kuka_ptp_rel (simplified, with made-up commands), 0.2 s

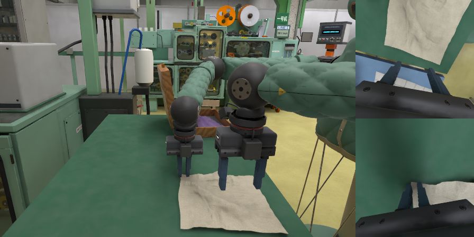R joints 91 8 -99 83 -88 81 -17, 784 191 15, -1 0 -100, -100 -4 1, 14. L joints 113 69 -113 114 96 -86 -45, 681 428 130, 0 0 -100, -100 -4 0, 66. Torso joints 551. Base. Camera 838 861 414, -5 -95 -31, -100 4 2

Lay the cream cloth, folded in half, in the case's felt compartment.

R: PTP_REL {A1 1.50, A2 0.47, A3 0.96, A4 2.58, A5 0.91, A6 1.13, A7 1.78}
R: GRIP(29.8)
L: PTP_REL {A1 0.00, A2 -0.02, A3 0.08, A4 0.39, A5 -0.05, A6 0.03, A7 0.42}
SET_base({forward 0.1, left 0.0, turn_left -0.04})
